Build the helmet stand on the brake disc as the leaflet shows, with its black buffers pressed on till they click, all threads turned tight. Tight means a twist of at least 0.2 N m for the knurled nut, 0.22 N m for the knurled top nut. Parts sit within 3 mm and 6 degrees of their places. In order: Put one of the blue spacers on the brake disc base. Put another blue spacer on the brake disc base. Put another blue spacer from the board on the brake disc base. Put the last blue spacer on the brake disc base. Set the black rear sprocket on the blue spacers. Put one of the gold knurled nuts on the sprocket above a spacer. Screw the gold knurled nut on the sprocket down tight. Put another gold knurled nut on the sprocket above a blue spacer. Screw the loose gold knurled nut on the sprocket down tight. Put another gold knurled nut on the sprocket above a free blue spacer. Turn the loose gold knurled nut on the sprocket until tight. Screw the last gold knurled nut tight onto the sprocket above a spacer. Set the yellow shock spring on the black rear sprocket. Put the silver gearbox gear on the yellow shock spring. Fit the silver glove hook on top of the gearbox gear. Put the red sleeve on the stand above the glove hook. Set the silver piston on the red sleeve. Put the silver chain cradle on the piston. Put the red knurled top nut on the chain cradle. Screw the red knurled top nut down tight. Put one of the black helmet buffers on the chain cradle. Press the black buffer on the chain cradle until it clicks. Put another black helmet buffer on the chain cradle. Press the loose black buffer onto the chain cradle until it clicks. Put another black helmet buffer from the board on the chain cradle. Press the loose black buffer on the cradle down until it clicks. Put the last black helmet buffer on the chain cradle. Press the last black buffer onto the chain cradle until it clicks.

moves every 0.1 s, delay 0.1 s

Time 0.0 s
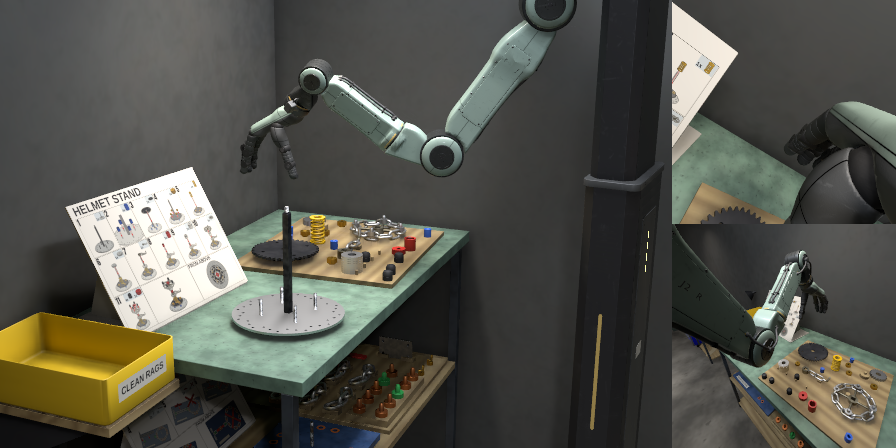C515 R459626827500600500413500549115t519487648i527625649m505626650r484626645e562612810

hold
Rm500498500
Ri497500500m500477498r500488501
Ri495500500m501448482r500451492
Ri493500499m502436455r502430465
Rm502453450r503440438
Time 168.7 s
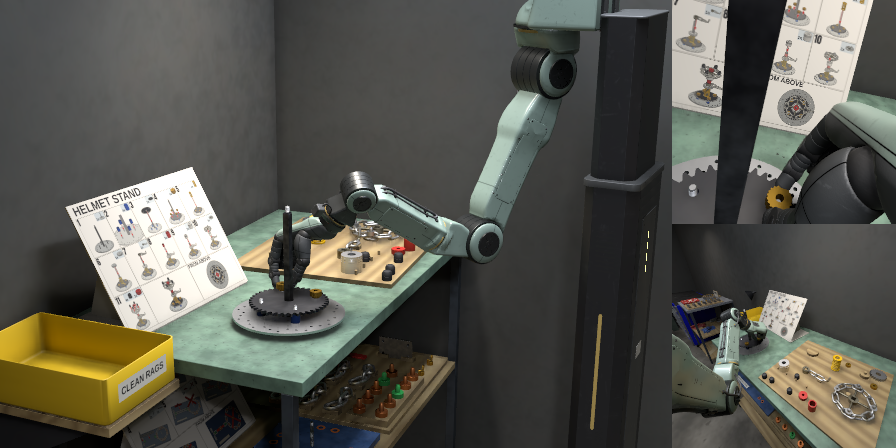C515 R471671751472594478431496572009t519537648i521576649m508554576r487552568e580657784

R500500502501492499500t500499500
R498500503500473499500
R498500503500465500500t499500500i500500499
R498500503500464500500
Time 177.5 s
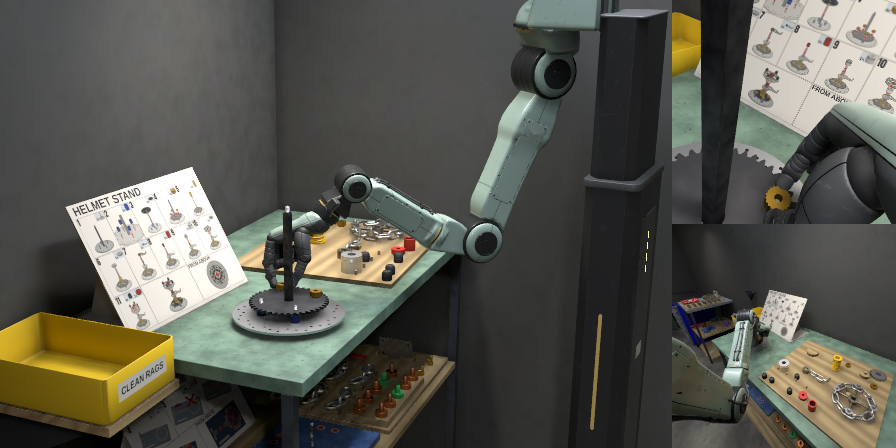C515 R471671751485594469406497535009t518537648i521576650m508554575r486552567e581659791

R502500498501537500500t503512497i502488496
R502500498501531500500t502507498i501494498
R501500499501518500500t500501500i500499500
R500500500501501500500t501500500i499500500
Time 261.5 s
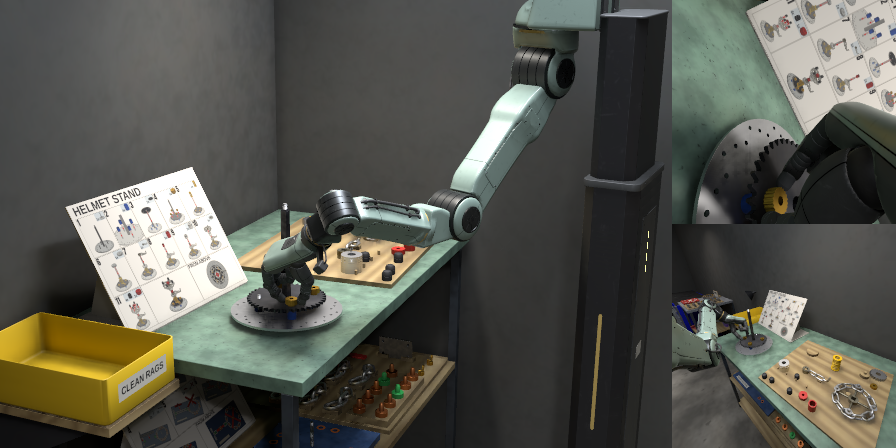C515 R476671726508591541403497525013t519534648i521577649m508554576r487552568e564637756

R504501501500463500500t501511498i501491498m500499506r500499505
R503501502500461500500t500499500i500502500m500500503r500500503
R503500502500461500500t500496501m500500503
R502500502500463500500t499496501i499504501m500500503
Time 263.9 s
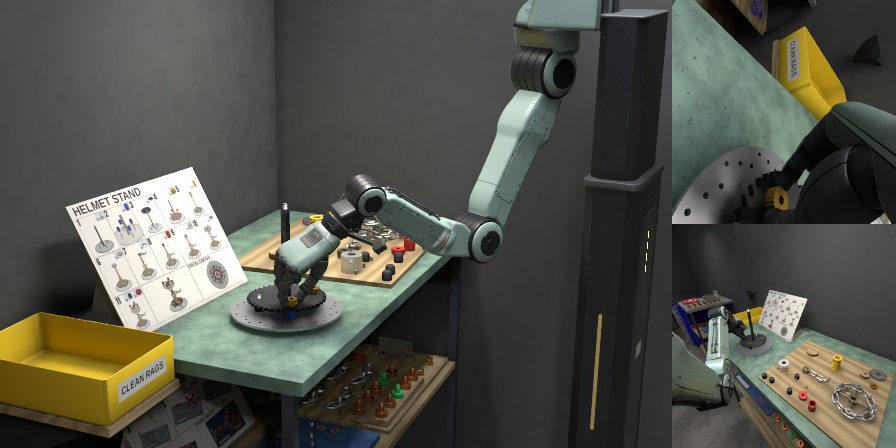C515 R477671727474591533418496443008t519537648i522575650m508552578r487549570e578654775

R497500499501539500500t504515496i502487496r500501498
R496500500501538500500m500502499r499502499
R497500500501537500500t504516496i502486496m500501499
R497500501500534501500
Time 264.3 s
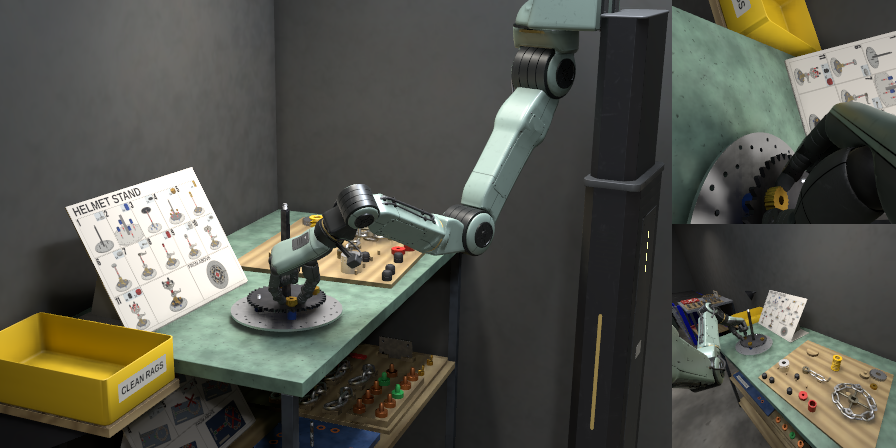C515 R477671727497591542400497498009t519536648i521575649m508553576r487551568e570644762

R497500501500531501500t503517495i502485496
R498500501500527500500t504516495i502486496
R498500501500523500500
R498500501500521500500t504514496i502487496
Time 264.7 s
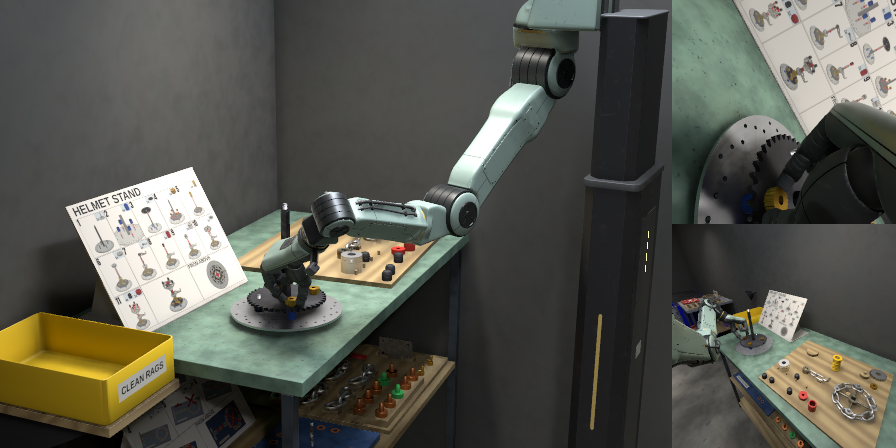C515 R476671727516591539410496544009t519537648i521575650m508554576r486552567e560630752

R498500501500519500500t502510498i501491498
R499500502500513500500t501503499i501497499
Rt500499500i500501500
R501500500500494500500
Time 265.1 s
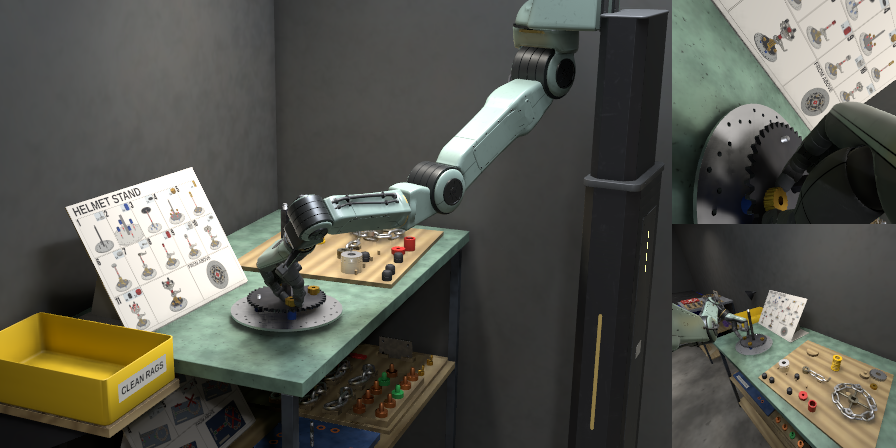C515 R476671727526591534426496567010t519536648i521575650m508554576r486552567e552617747

R501500499500484500500i499501500
R502500499500480500500t501500500i500501500
R502500500500478500500t500499500i500501500
R502500500500474500500
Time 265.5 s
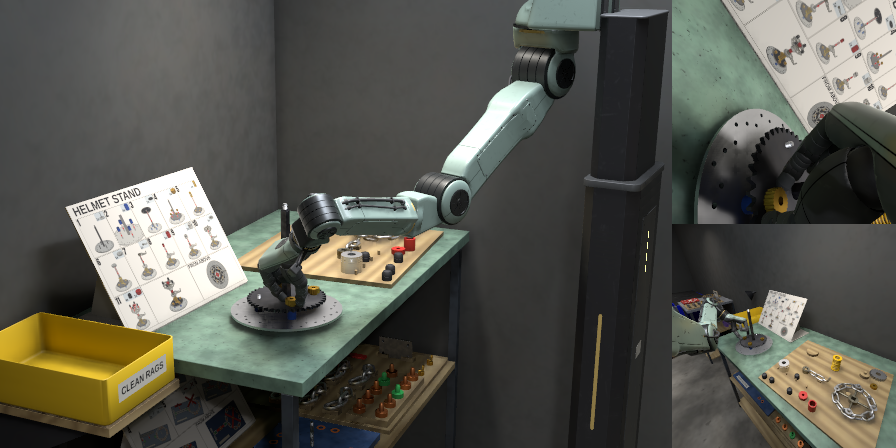C515 R476671727519591538415496552013t519534649i521578650m508554576r486552567e557626750

R503500500500471500500
R504500499500469500500
R503500500500466500500m500499503r500499502
R503501501500463500500m500499506r500498505
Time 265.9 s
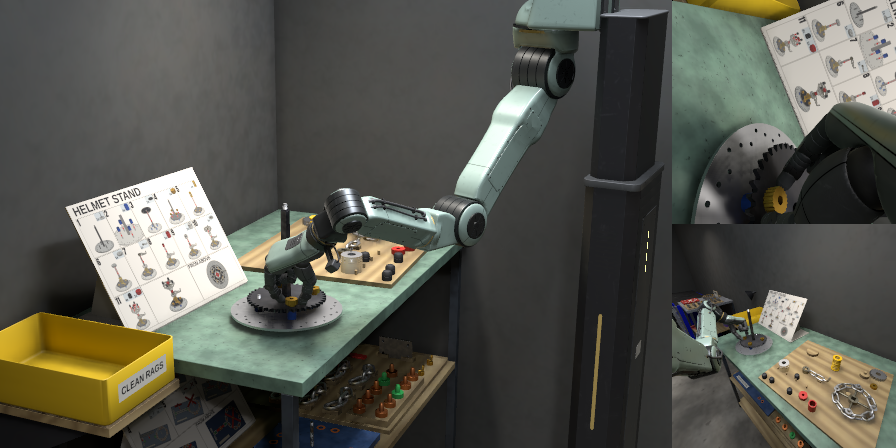C515 R477671726502591542401497512014t519533649i521578650m508554576r486552567e567641758

R504501501500461500500i500501500m500499507r501498507
R503500502499461500500t500499500m500499506r501499506
R503500502499463500500m500500506r500499505
R502501503499464500500m499500505r500499504
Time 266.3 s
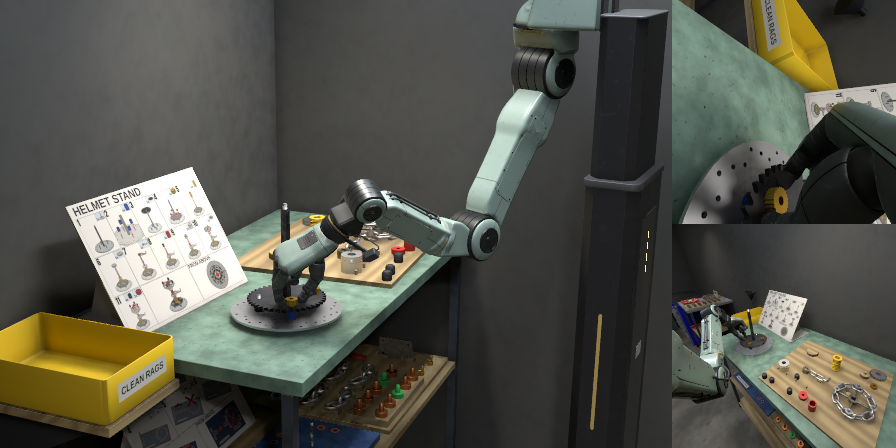C515 R477671726479590537410497456013t519533648i521579650m508552583r487550574e576652772

R501501503499465500500r500499503
R501500503499466500500m500500503r500499502
R501501503500466499500m500500502r500500502
R501501503500466499500
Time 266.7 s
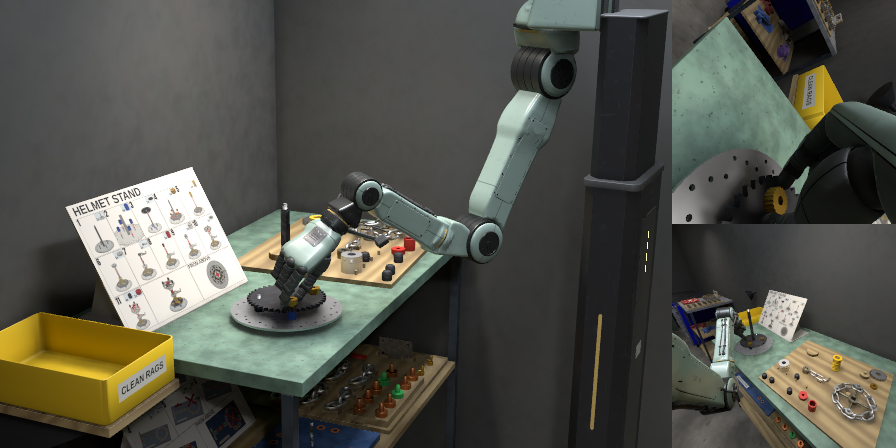C515 R477671727462590521446496416014t519533648i521580650m508552588r487548578e579656782

R500501503499465499500
R499501503499464498500
R499500503500471498500t501503500i500498500
R499500502500484499500t501502500i500499500
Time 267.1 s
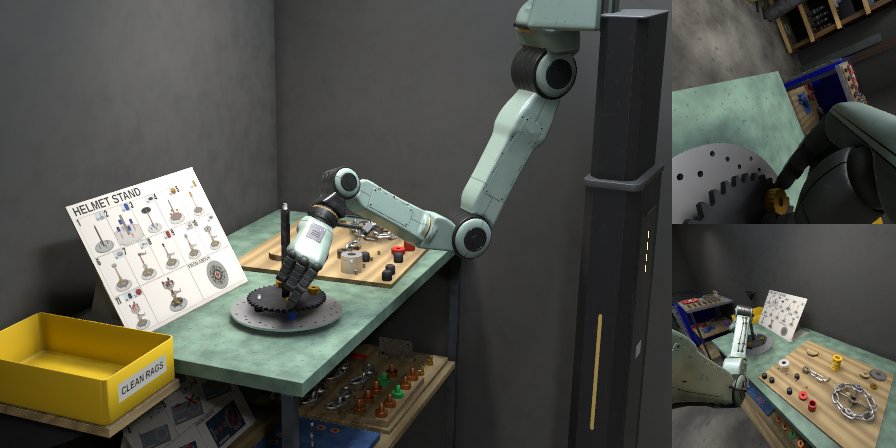C515 R478671727457590499496497400014t519533648i521580650m508552589r486549580e572654787

R500500500500502499500t501510498i501491498m500500498r500500498
R500500498500522499500t501518495i502483495m500500496r500500496
R500500496500533499500t502524492i503477492
R500500496500536500500i503479493m500500496r500500496
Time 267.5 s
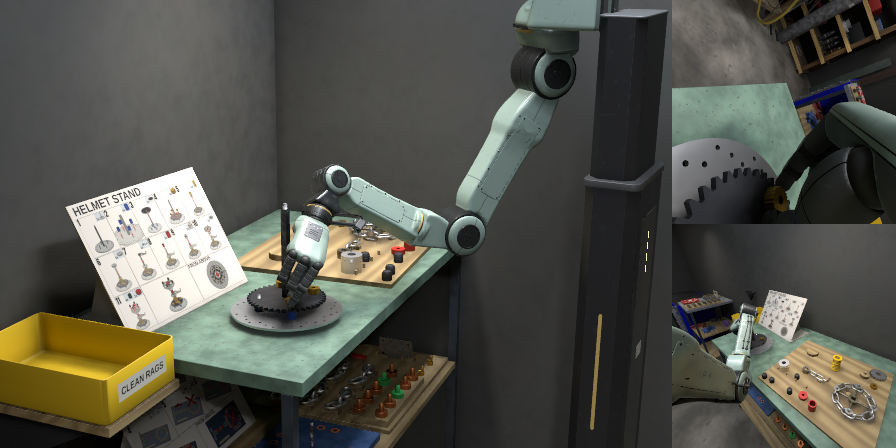C515 R477671727457591499495497400009t519536648i521576649m508552587r486549578e571654787

R500500497500536501500t504523493i504479493m500500496r500500497
R499500497500535501500m500500496r500500497
R498500497500535500500m500500496r500501497
R498500497500536500500t503522493m500500496r500501497
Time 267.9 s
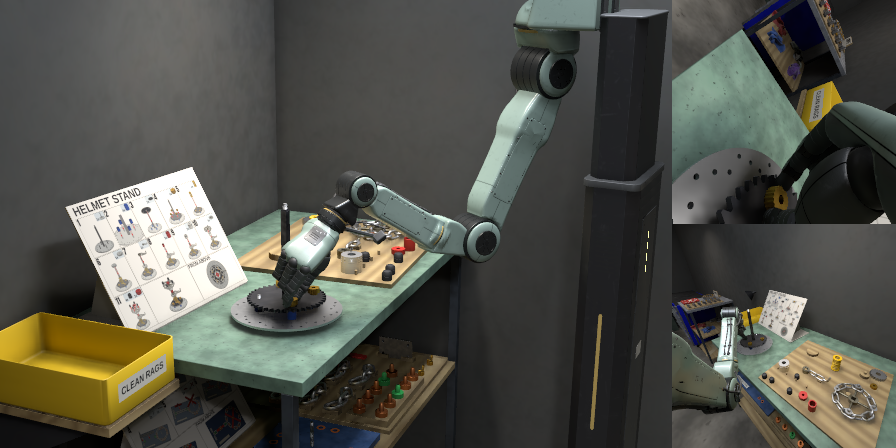C515 R477671727463591521445497416008t519537648i522575649m508552582r487549574e578656782

R498500497500536501500t503521493i502480493r500501497
R497500497500537501500t503520494i502481494m500501497r500501497
R497500498501539500500i502482494r500501497
R496500498501540500500t503519494m500501498r500501498
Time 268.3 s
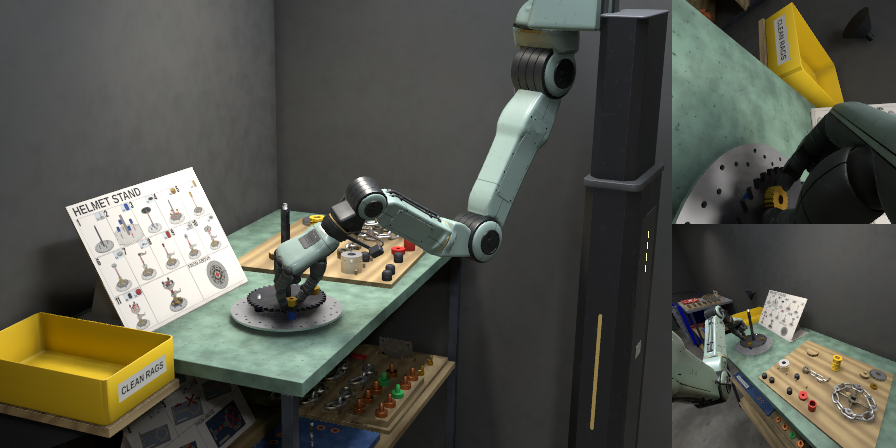C515 R477671727479591536410496456008t519537648i521575649m508553578r486550570e577652772

R496500499501539500500
R496500500500537500500t503518495i502483495r500501499
R497500500500534501500t503517495i502484495
R497499501501531501500
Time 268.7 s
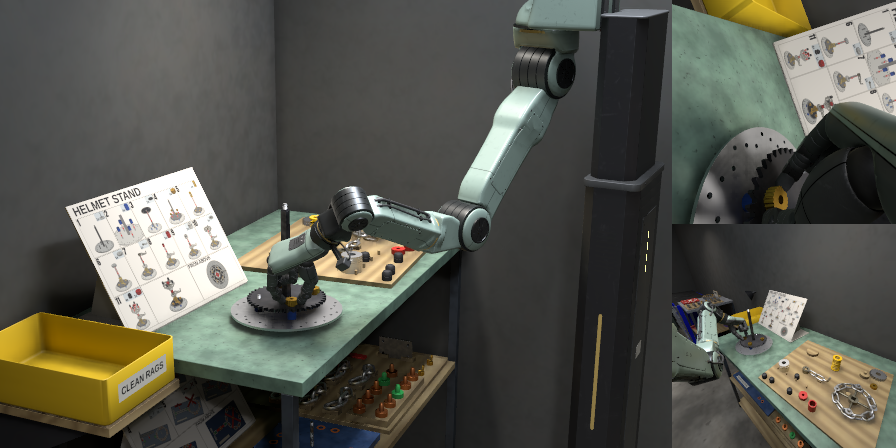C515 R477671727503591542401497513009t519537648i521575649m508554576r486551568e567641759

R497500501501528500500t503516495
R498500501500524500500i502485495
R498500501500521500500
R498500501500518500500
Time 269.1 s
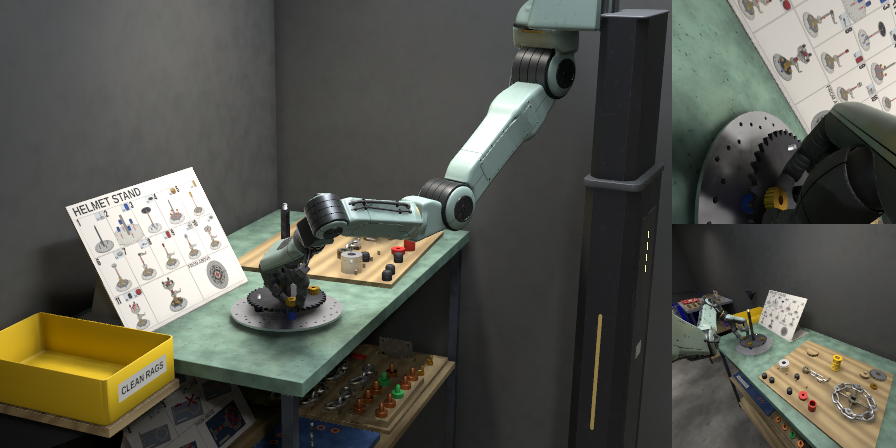C515 R476671727519591538415496552009t519537648i521576650m508554576r486552567e557626750

R499499501500511500500t504517495i503484495
Rt504518495i503483495
hold
hold
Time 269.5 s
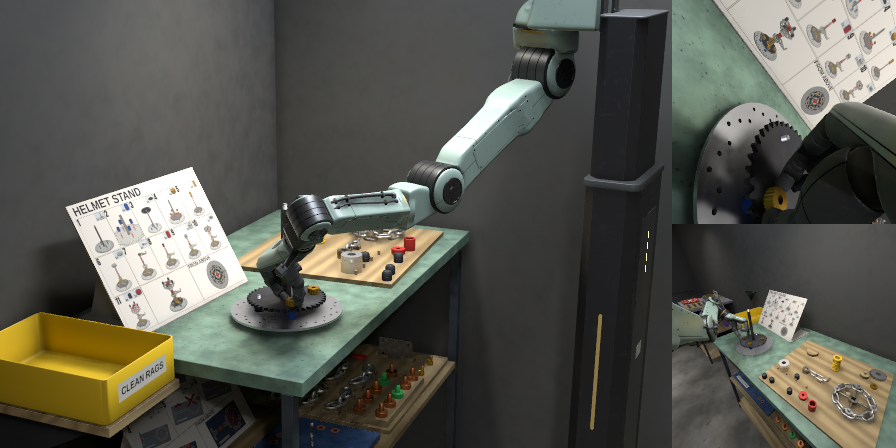C515 R476671727526590534425496566009t519537648i521575649m508554576r486552567e552617747

R500500501500502500500t501512497i501489497
Rt500503499i500497499
R500500500500494500500t500499500i500501500
R501500499500485500500
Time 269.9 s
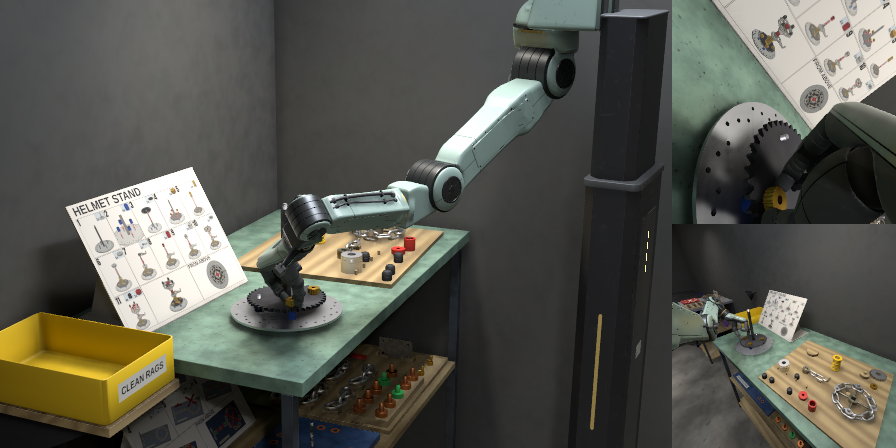C515 R476671727526591533426496568009t520536648i521576650m508554576r486552567e551617746

R502500500500480500500t500499500i500501500
R502500500500477500500i500501500
R502500499500474500500
R503500499500472500500
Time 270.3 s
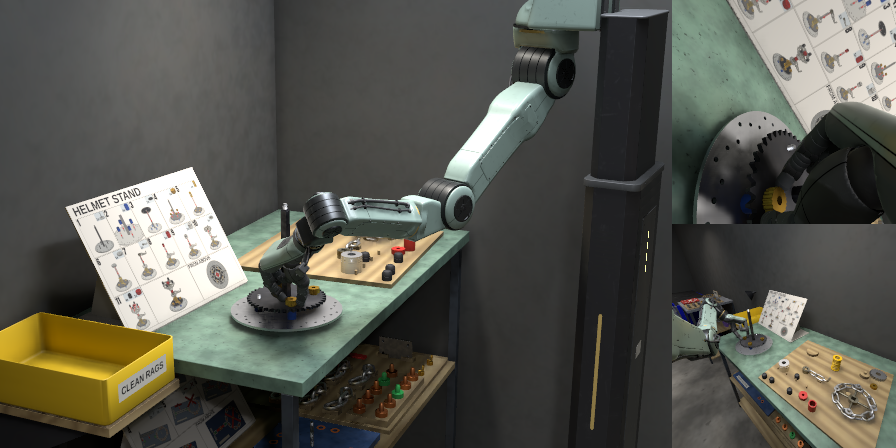C515 R476671727516591539411497545013t520534648i521577650m508554576r486552567e559630751

R503501500500469501500
R503501501500466501500i500499500
R504500501500464500500
R503500501500463500500
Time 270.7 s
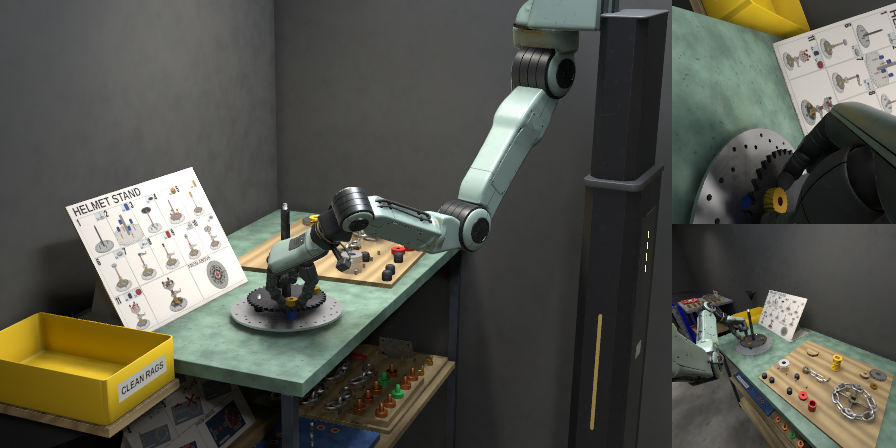C515 R477671726496590542400496499013t520534648i521578650m508554576r486552567e570644762

R503501502500463500500
R503501502499464500500
R502501502499464499500
R502501502500465499500
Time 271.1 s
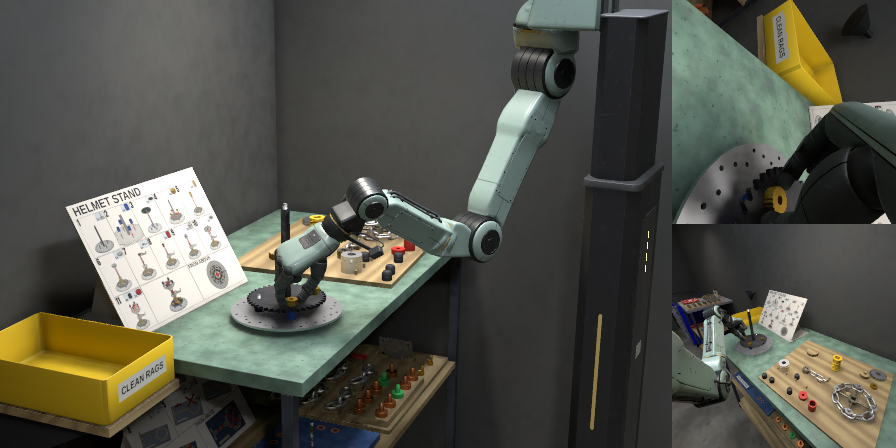C515 R477671727474590534416496446013t520534648i521578650m508554576r486552567e578654774

R502501503499466499500
R501501503499466499500
R500500503499469500500t500502500i499500500m500499514r500497513
R500500502499480499500i500498500
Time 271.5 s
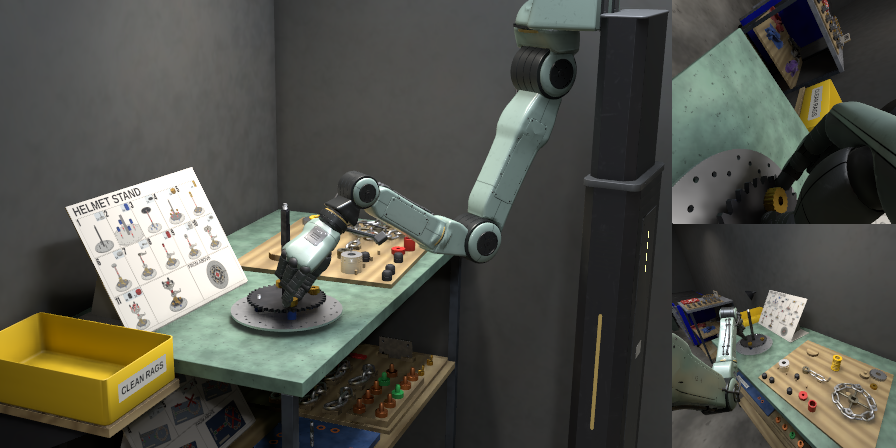C515 R477671727460590517455497411013t520534648i521578650m508554576r486552567e578656783

R499501500500496499500t501511497i502489497m500500508r500498508
R499501498500515499500t501520494i503480493m500501497r500501497
R499501498500528499500t502524492i503477492m500500496r500500496
R499500497500534500500m500500496r500500497
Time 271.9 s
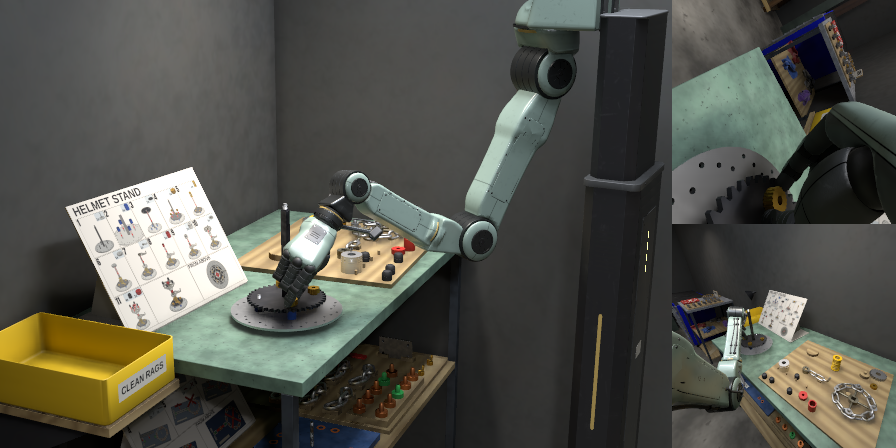C515 R477671727459590513461496408009t519536648i521575649m508553587r486549577e577656784

R498500498500535500500m500500496r500500497
R498500498500535500500t505523493
R497500498500536500500t505522493i504480493m500500496r500501497
R497500498501537500500t505521493i503481493m500500496r500501497
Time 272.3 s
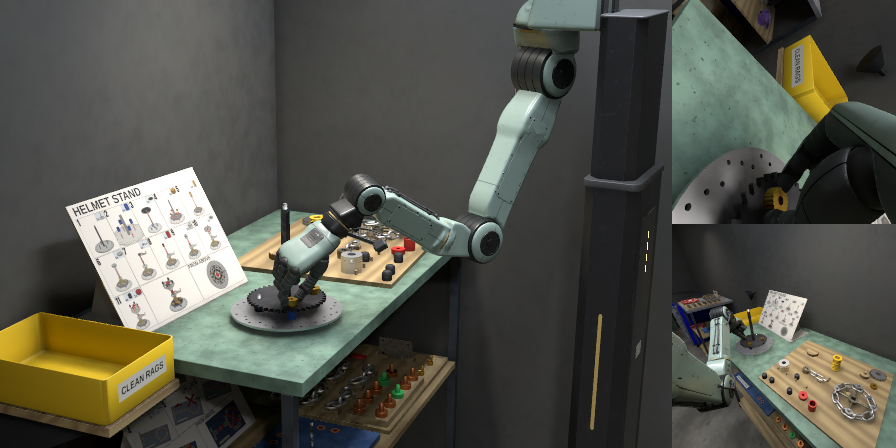C515 R477671727472591531421496439008t518537648i521575649m508553581r486549573e578654776

R497500499501538500500t504520494i503482494r500501497
R497500499501538500500t504519494i502483494m500501497r500501497
R497500500501538500500i502483495
R497500500501535500500i502484495r500501498
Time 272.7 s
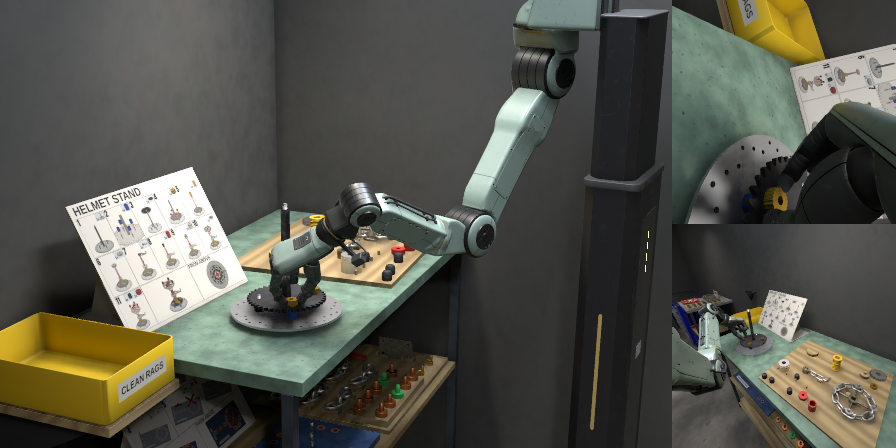C515 R477671726493591541400497491008t518536648i521575649m508553577r486551569e571646764

R497499501500532500500t505518495
R498499501500529500500t505517495
R498499501500526500500i503485495
R498500501500523500500t506517495
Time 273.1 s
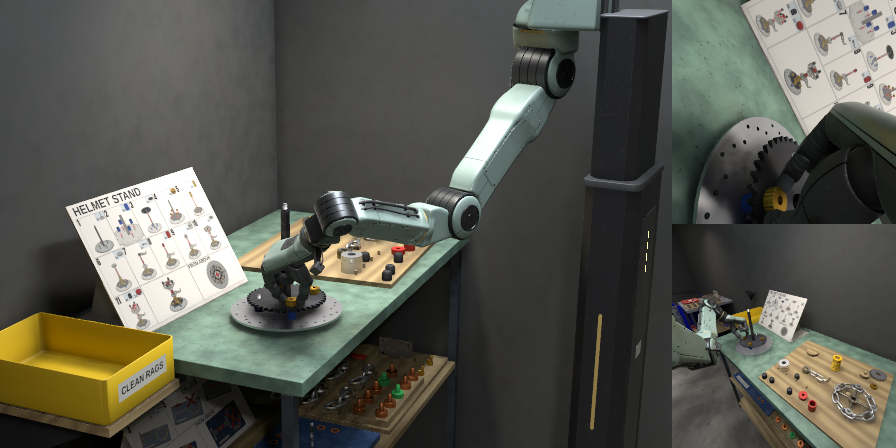C515 R476671727514591540408496540009t518536648i521575649m508554576r486552567e561632753

R499500501500521500500i502486496
R499499500500515500500
Rt507518495i501485496
hold
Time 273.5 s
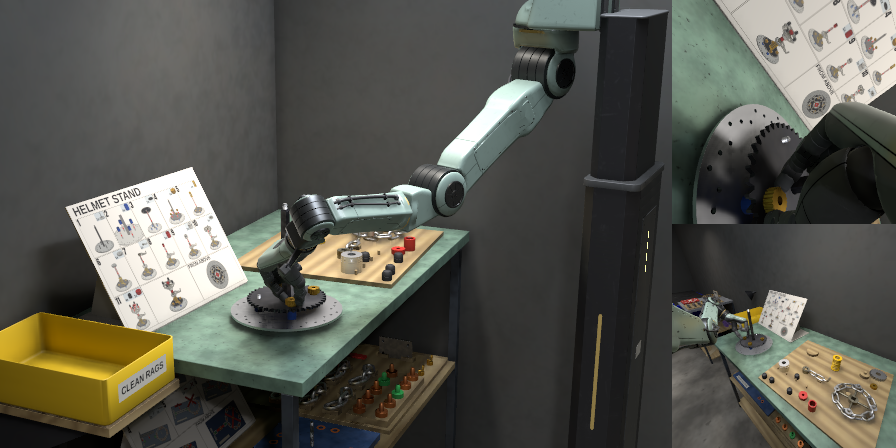C515 R476671727525591534424496565009t517536648i522575649m508554576r486552567e552618747

Rt508517496i502486496
Rt507514496i501488496
R501500500500502500500t503507499i500495499
R502500498500504500500t499500500i499500500
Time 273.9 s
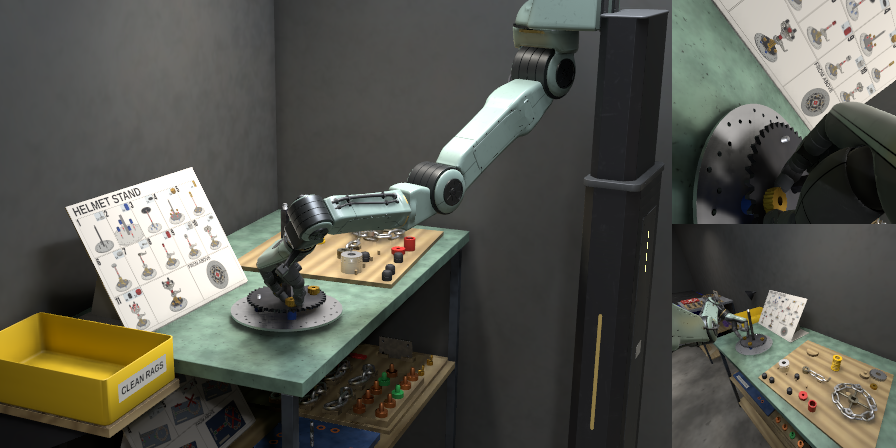C515 R476671727525591534424496565009t518536648i522575650m508554576r486552567e552618747

R503500498499499500500i500501500
R504500498498490501500t500499500
R504500500498485501500t500498500i500499500
R503500500499483501500t500497500i500500499
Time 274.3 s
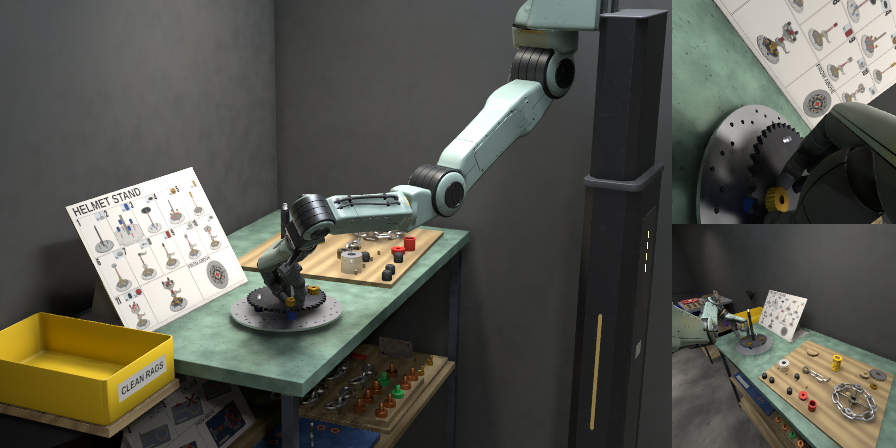C515 R476671726523591534422496562011t517536648i521578650m508554576r486552567e554621748

R503501500498481502500
R503501499497478502500
R503500500496476502500i500498500
R503500501496473501500i501497500
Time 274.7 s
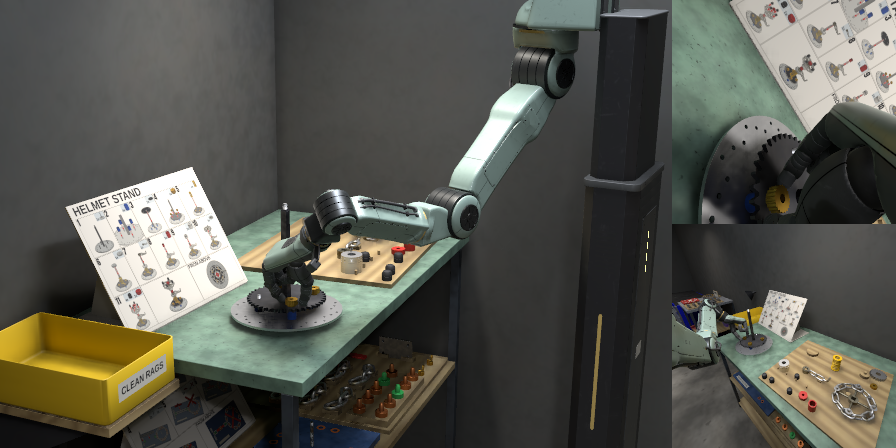C515 R477671726511593536407496537015t517533648i520580650m508554576r486552567e563635755

R503500502495470501500
R502500502494468501500
R502500502494467500500
R502500502494466499500i500497499
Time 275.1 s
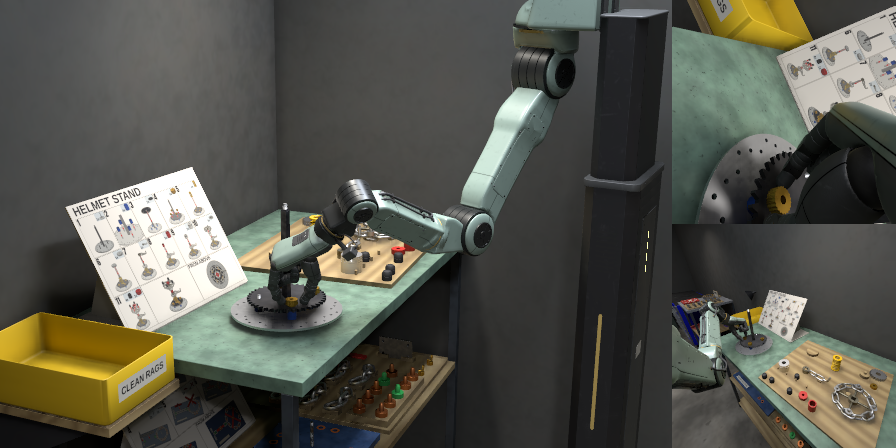C515 R477671726494595530400496494014t517533648i521579650m508554576r486552567e572648767

R501501502494466498500
R501501503494467497500
R500501503494467497500t503500500i500501500m500499503r500499503
R499501502495475497500t502503501i499502501m499499514r500497513
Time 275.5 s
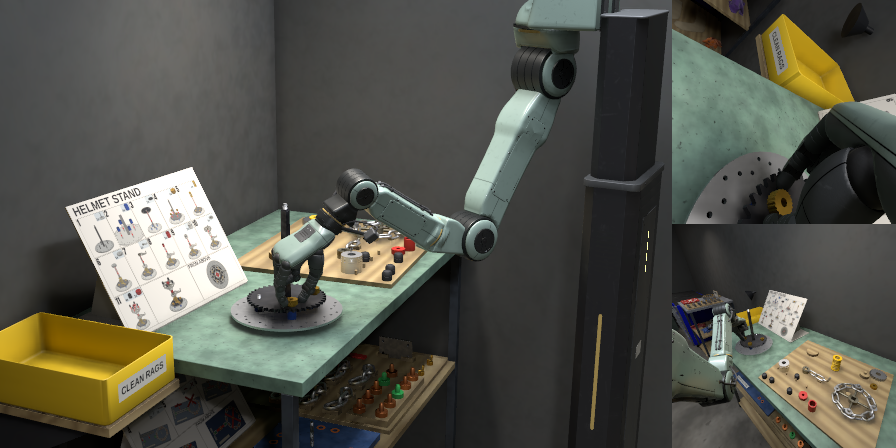C515 R478671726484597516416496445013t517533648i521577649m508554576r486552567e575653778

R499501501497489498500t502504501i499503501r500497512
Rt500504500
R500502500500500500500t501505499i500495499m500500502
Rt503518495i503482495m500500497r500500498
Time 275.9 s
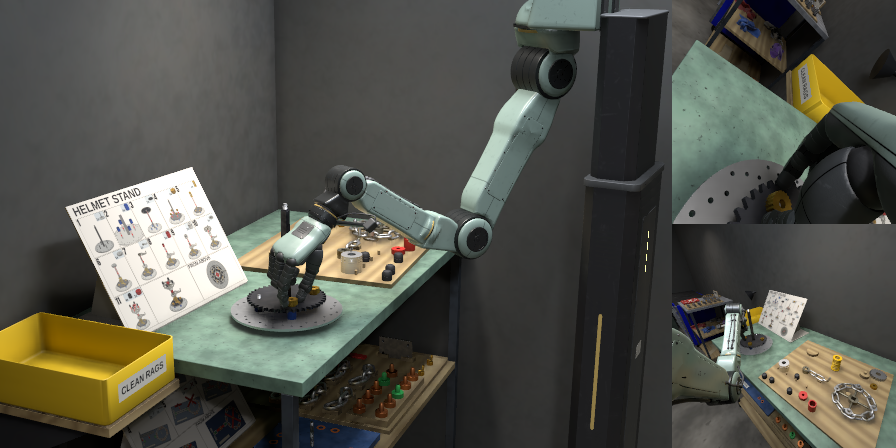C515 R478671726484598508431494428013t519534649i520580650m508553589r486548579e573653782

Rt504531488i505469488m500500496r500500496
Rt506539483i507465484m500500496
Rt505538483m500500496r500500496
R498501500500507499500t505538483i507465484m500500496r500500497
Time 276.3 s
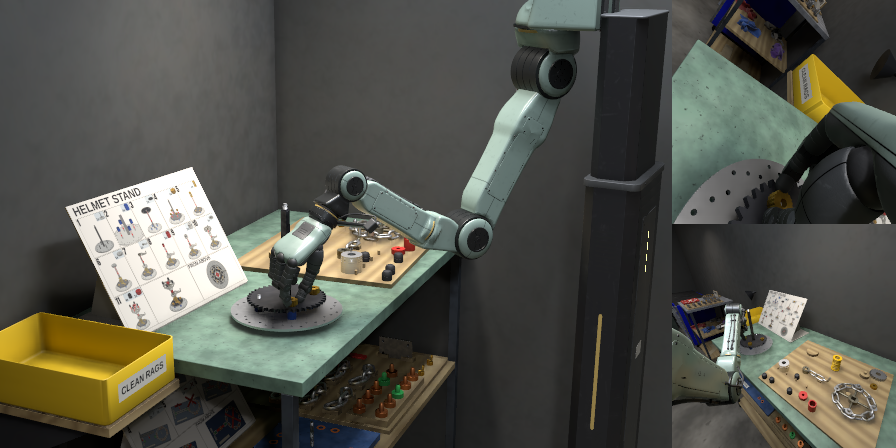C515 R478671726483598508431494428006t519538648i521574649m508553586r487548576e573654782

R497501501500517499500m500500496r500500497
R496501501500523500500m500500496r500501497
R496501502500525500500
R496501504500525500500t509539482i506467484m500500497r500501497
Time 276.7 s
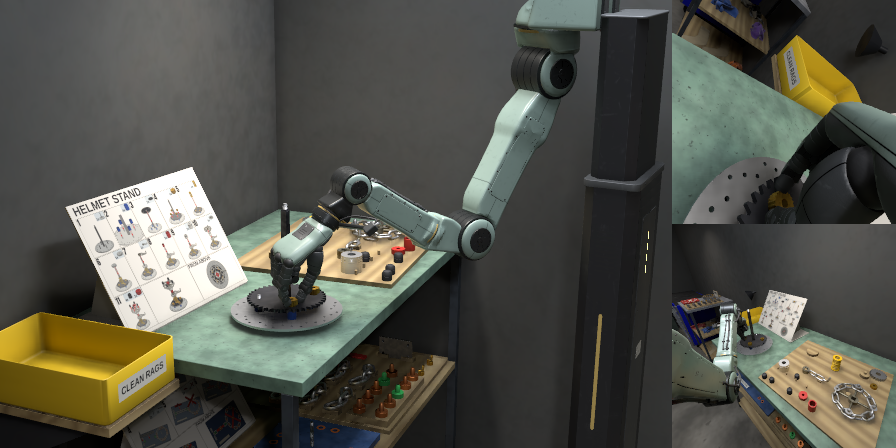C515 R478671726486598511418495443006t516538648i522573649m508553581r487549572e574654779

R496501505501525500500m500500497r500501497
R496501506501526500500
R496501508501526500500t512537484i504469485m500501498r500501498
R497501508501520500500t507519495i501485495m500501500r500501500
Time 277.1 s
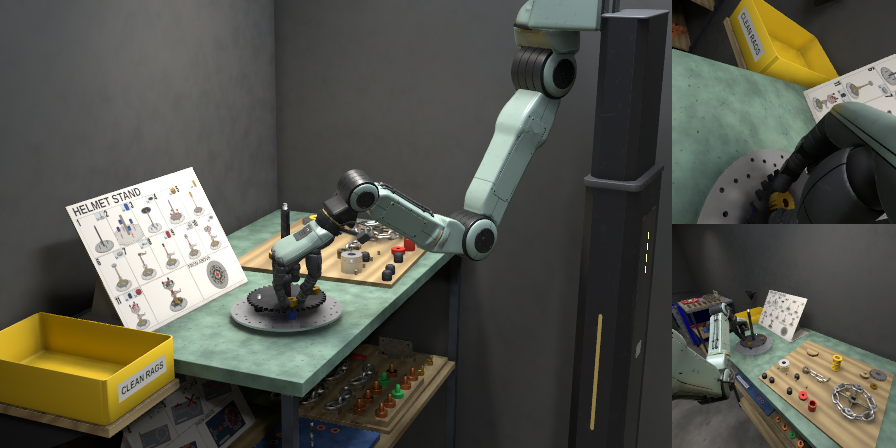C515 R477671725491599515403495475005t513538648i524572649m508553577r486550569e574652774

Rt501500500i499500500m500500501r500499501
R498501509501504500500t501500500i499501500
R499501509t501500500i499501500r500499501
R500501504t500500499i500499499
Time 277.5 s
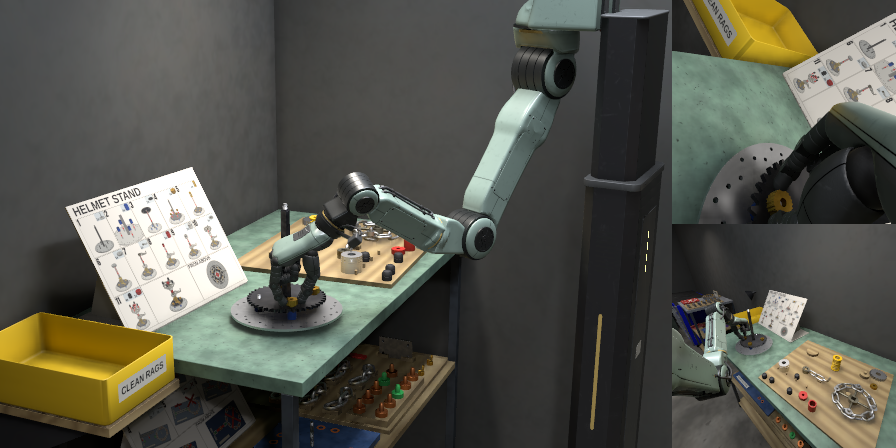C515 R477671727493598516401494492009t513536648i523575649m508553577r486550569e573651772

R501501500t500499499i500499499
R501500498t500496500i500502500
Rt500496500i500501500
hold
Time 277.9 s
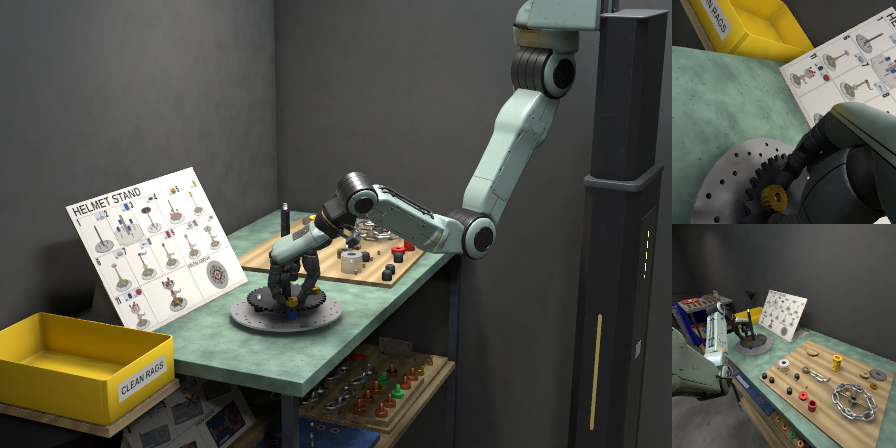C515 R477671728494598517400495493011t513535647i523577649m508553578r486550569e573651772

hold
Rt500501500
R500500500t500501500
Ri500499499
R501500499500491500500
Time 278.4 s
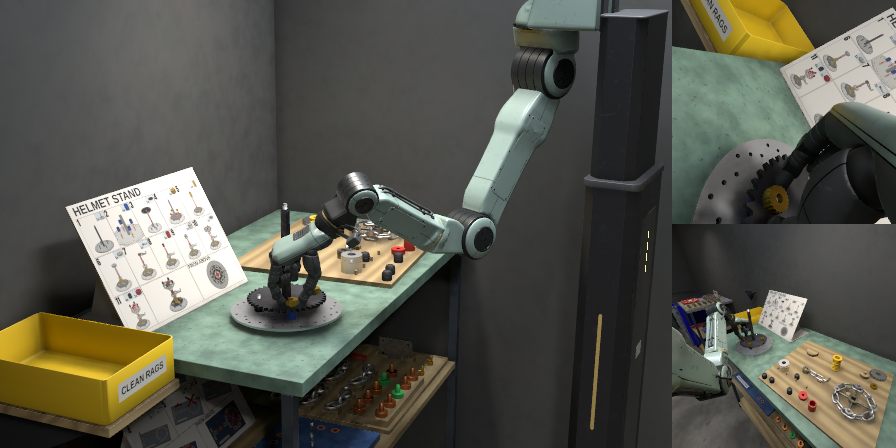C515 R477671727494598517400495493014t513533648i523578649m508553578r486550569e573650772

R502500497500478500500
R503500498500470500500i500499500
R502500500500467500500t503499501i498502501m500499504r500500503
R501500501500475500500t506502501i497506501m500499512r500499510
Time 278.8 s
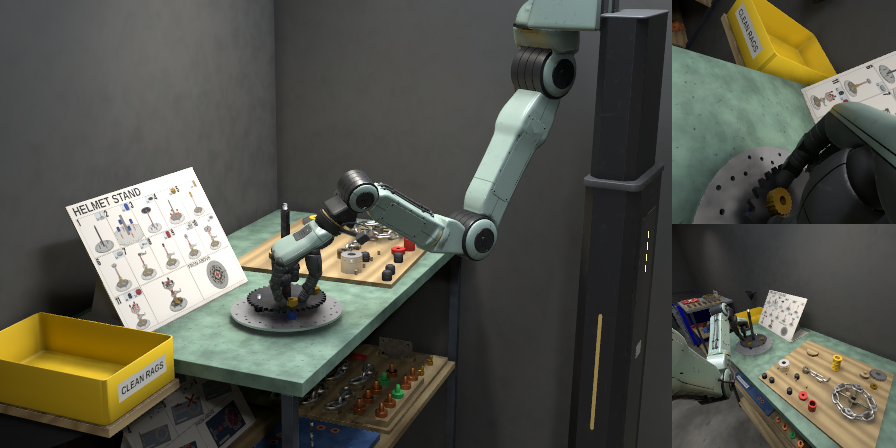C515 R477671726489598515406495466013t513533647i523578648m508553578r486550569e575653776

R500500501499489500500t505504501i497506501m500500511
hold
Rt502505500r500500502
Rt502505500
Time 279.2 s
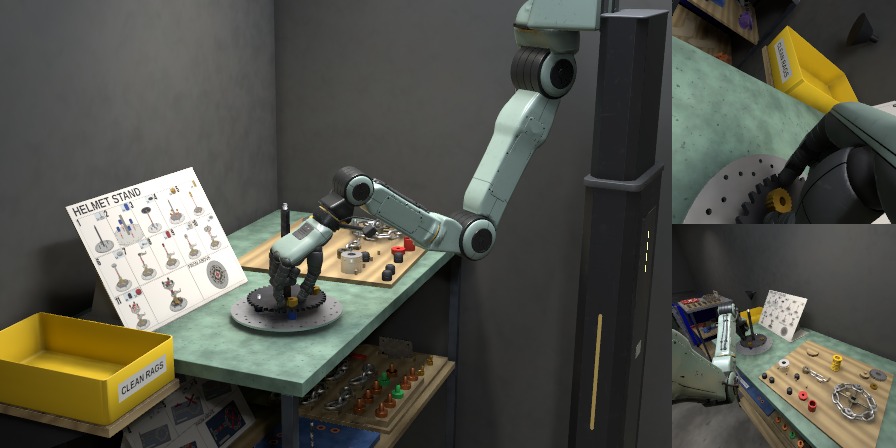C515 R477671726486598512416495445014t517535649i520584650m508552589r487548579e575654779

Rt503506499i501495499
Rt504518495i503482496m500500497r500500497
Rt505531488i505469490m500500496r500500496
Rt506538482i506467486
